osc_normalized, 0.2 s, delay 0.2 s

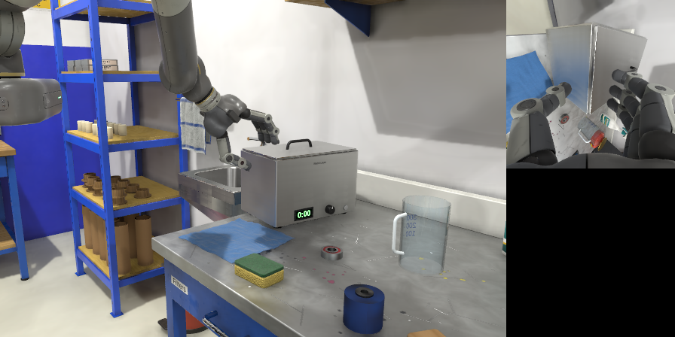R 623 118 990, 68 20 -71, 68 20 71, 69, tips 0 -47 176, 30 45 178, 0 45 178, -30 45 178. Camera 332 -926 1179, 26 94 -22, 96 -26 0

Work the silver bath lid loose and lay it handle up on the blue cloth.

[0.027, 0.026, -0.024, 0.000, 0.000, 0.000, 0.09, 0.000, 0.000, 0.000, 0.000, 0.000, 0.000, 0.000, 0.000, 0.000, 0.000, 0.000, 0.000]
